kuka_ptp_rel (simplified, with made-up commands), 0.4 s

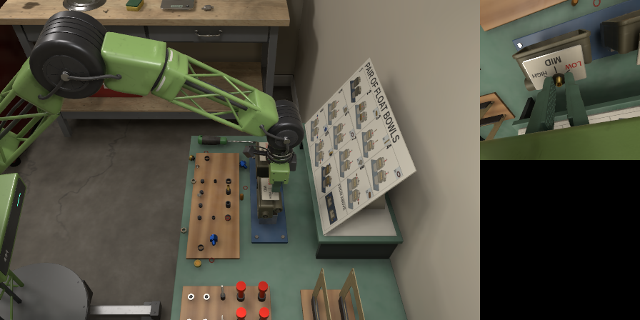R joints 6 43 80 0 57 7, 972 -99 1014, 0 0 -100, 22 97 0, 16. Torso joints 610. Base. Camera 740 -722 1866, 14 65 -75, 98 -20 1

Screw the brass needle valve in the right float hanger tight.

PTP_REL {A1 0.05, A2 0.04, A3 -0.08, A4 0.10, A5 0.17, A6 -35.35}
GRIP(16.3)
